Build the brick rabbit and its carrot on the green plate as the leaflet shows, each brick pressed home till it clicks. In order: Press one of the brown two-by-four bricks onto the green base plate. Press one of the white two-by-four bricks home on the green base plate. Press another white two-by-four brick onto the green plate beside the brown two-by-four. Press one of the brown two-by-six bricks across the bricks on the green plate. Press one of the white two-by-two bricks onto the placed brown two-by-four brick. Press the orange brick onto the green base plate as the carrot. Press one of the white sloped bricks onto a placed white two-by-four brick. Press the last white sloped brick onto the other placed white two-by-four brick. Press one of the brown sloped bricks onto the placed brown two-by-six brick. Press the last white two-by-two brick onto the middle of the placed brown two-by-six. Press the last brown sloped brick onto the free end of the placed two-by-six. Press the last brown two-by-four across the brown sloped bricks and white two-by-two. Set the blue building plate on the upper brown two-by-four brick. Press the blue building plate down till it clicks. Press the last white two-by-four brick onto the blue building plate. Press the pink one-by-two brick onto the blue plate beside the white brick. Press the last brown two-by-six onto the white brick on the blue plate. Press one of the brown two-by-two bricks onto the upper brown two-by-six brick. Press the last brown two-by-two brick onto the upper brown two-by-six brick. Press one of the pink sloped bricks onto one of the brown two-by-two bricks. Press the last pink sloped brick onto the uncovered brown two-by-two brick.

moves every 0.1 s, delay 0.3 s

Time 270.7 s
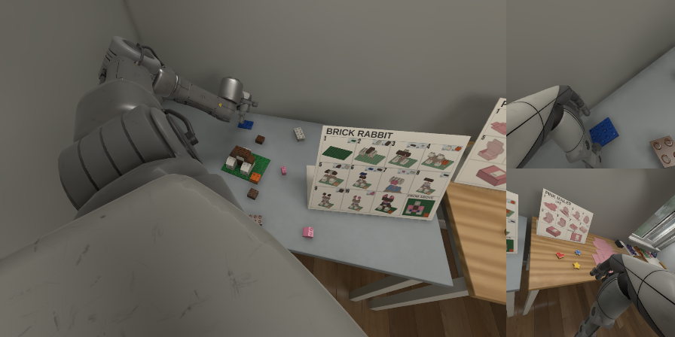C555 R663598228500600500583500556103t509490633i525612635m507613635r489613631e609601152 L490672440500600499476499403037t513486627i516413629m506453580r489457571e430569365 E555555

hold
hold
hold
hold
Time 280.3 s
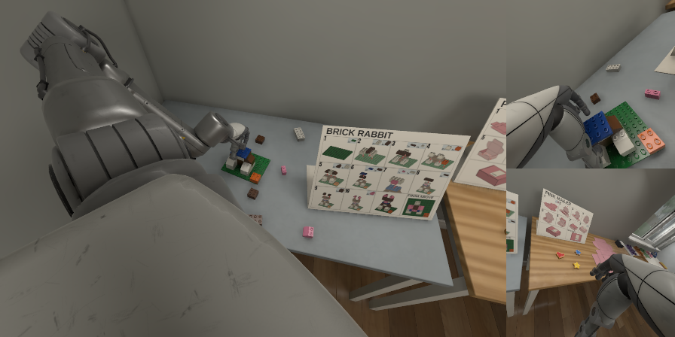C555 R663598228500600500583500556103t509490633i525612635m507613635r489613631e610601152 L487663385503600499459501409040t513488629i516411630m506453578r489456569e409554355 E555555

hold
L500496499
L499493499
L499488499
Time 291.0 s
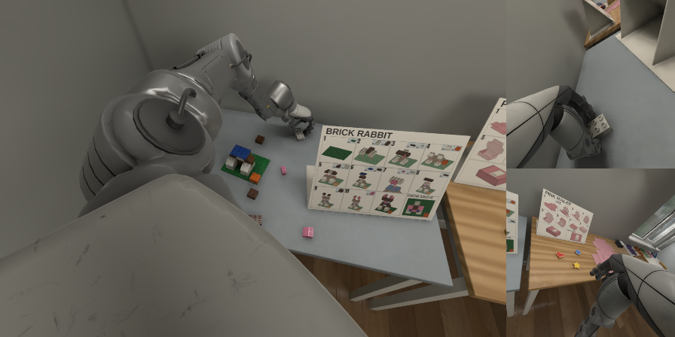C555 R663598227500600500583500556103t509490633i525612635m507613635r489613631e609601152 L549681424500600500402500480041t514478634i525420636m506421636r489456572e481571373 E555555

Lt501496500i500504500m500504500
L499500499t501495500i500506500m500506500
Li500506500
Lt501496501i500506500m500506500
Li500506500m500506500
Lt500500499i500501500m500501500
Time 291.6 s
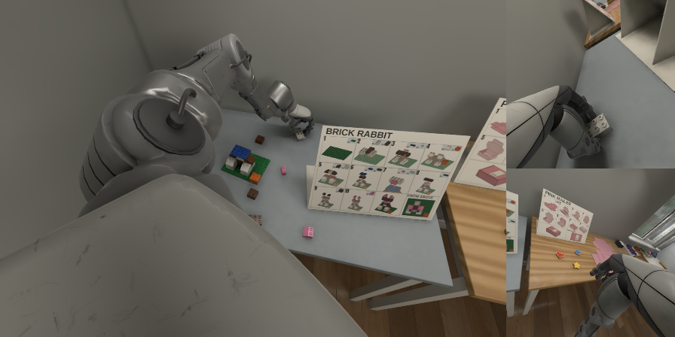C555 R663598227500600500583500556103t509490633i525612635m507613635r489613631e609601152 L549681424500600500402500480034t514475634i525424636m506424636r489456572e481571373 E555555

Lt502483495i499508497m500507496r500500498
Lt504465487i498516494m500515492r500500497
Lt506455480i497522492m499521490r500500497
Lt505457480r500500497
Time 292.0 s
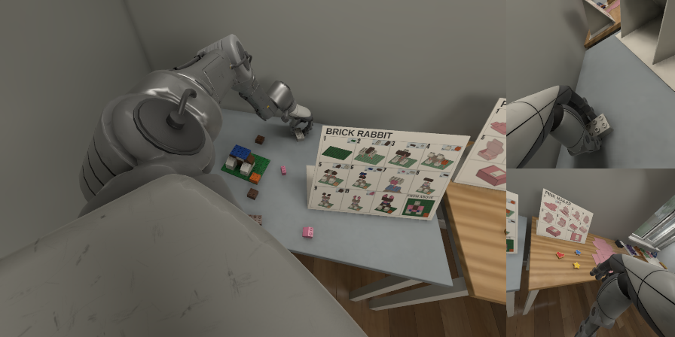C555 R663598227500600500583500556103t509490633i525612635m507613635r489613631e609601152 L549681424500600500402500480029t514474635i525429636m507429636r489456572e481572373 E555555

Lt505457480i497522492m499521491r500500497
Lt505457480i498523491r500500497
Lt505458480m499522490r500500497
Lt505458481r500499497
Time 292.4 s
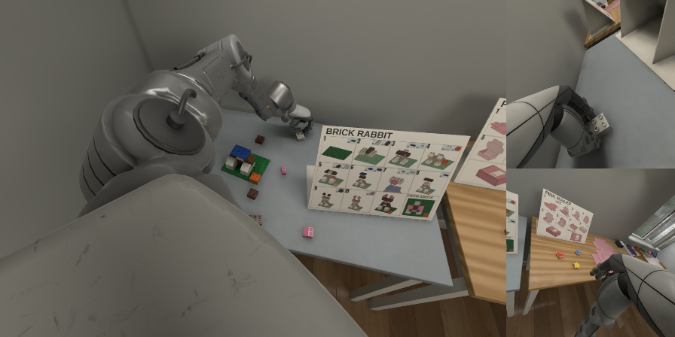C555 R663598227500600500583500556103t509490633i525612635m507613635r489613631e609601152 L549681424500600500402500480025t515471634i525429635m506429635r489456568e481572373 E555555

Lt505458481r500499497
Lt505458481r500499497
L500497498t505457480r500499498
L500494498t505457480
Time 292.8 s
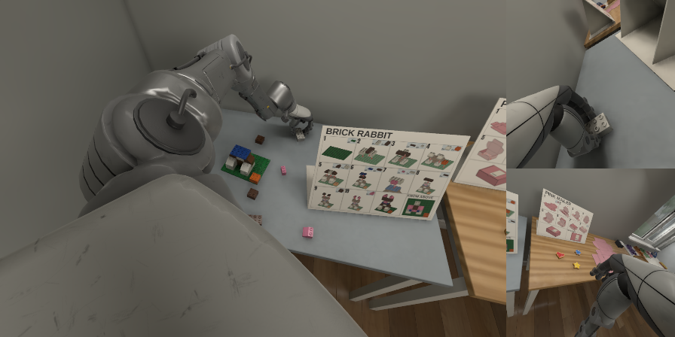C555 R663598227500600500583500556103t509490633i525612635m507613635r489613631e609601152 L549681424500600500402500480025t515470634i526429635m508429635r489455563e481572373 E555555

L499488498t505458481r500499499
L497482498500499500500t505458481
L493477496500497500500t505457480
L487475491500494500500t505457480
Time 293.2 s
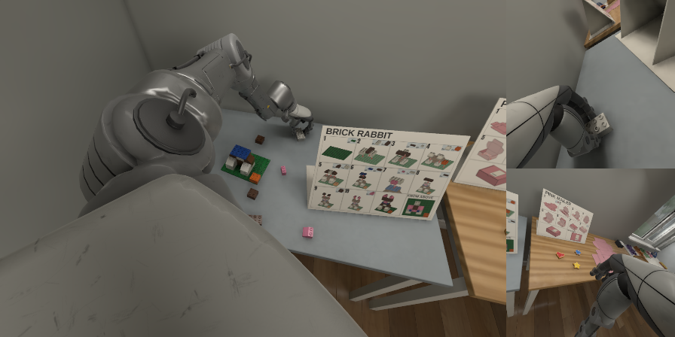C555 R663598227500600500583500556103t509490633i525612635m507613635r489613631e609601152 L549680424500600500402500480025t515470634i526429635m508429635r489454561e481571373 E555555

L477478485500491500500t505457480
L467481478500487500500t505458481
L460483474499484500500t505458481
L457483473500482500500t506457480
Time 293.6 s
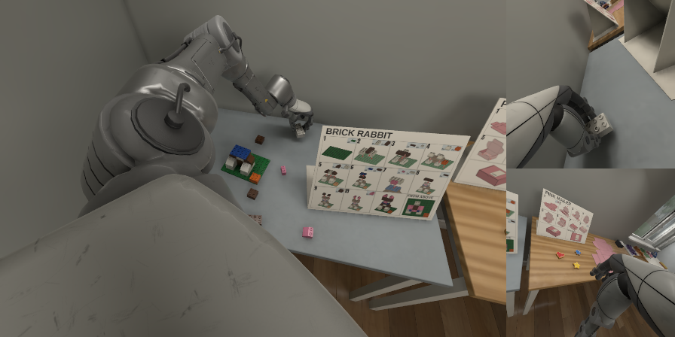C555 R663598227500600500583500556103t509490633i525612635m507613635r489613631e609601152 L545671422500600500403500474025t515470634i526429635m508429635r489454560e468560376 E555555

L457484473500482499500t506457480
L457485473500482499500t506457480
L457485472499481500500t506458480
L457486472499481500500t506458480
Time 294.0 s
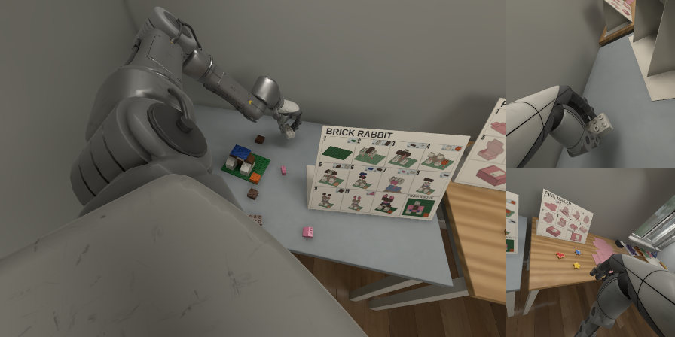C555 R663598227500600500583500556103t509490633i525612635m507613635r489613631e609601152 L530664412499600501412500453025t515470634i526430635m508429635r489454560e441561371 E555555

L457486472500482500500t506457480e467481486
L456487472500482500500t506458481e471475487
L457487472499481500500t506458481
L457488472499482500500t506457480
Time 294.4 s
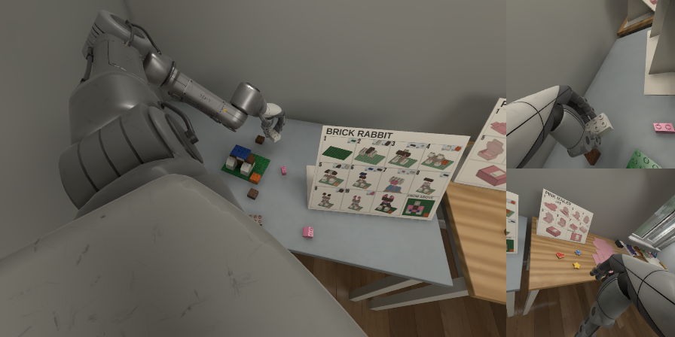C555 R663598228500600500583500556103t509490633i525612635m507613635r489613631e609602152 L513658402500600501427500432025t515470634i526429635m508429635r489454560e423555364 E555555

L462491475499484500500t506457480
L468497480499487500500t506458480
L478504486499491500500t506458480
L487510492499495500500t506458480
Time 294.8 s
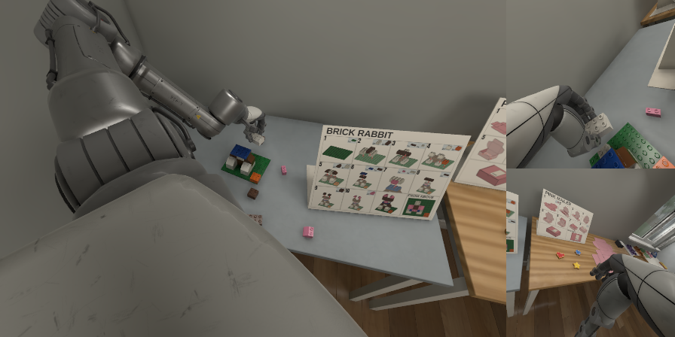C555 R663598228500600500583500556103t509490633i525612635m507613635r489613631e610601152 L496651391500600501446501416025t515470634i526429635m508429635r489454560e414544359 E555555

L494512496t506457481
L498509498500499501500t506458481
L499505499t506457480
Lt506457480
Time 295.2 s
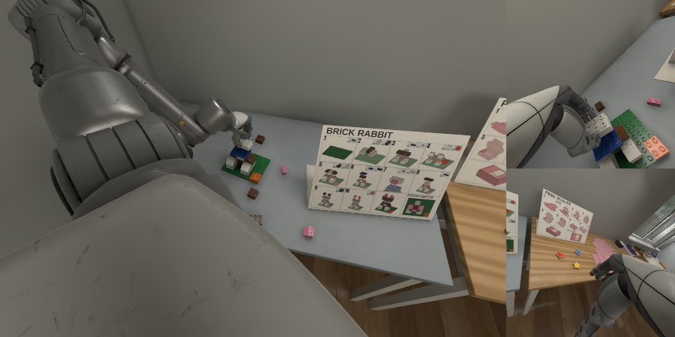C555 R663598228500600500583500556103t509490633i525612635m507613635r489613631e610601152 L489653387501600500456501410025t515470634i526429635m508429635r489454560e412544358 E555555

Lt506457480
Lt506457480
Lt506457480
Lt506457480
